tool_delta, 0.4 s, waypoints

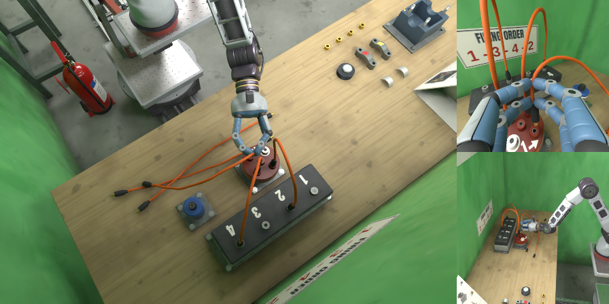R 50 743 271, 8 29 -95, -100 1 -8, 0, tips 19 -9 145, 18 8 144, -18 9 144, -18 -8 145. Base. Camera 926, -2 94 34, 100 2 0

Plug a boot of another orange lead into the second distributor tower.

R500500500500501500499t500522488i500470482m500470481r500531480 B500500500
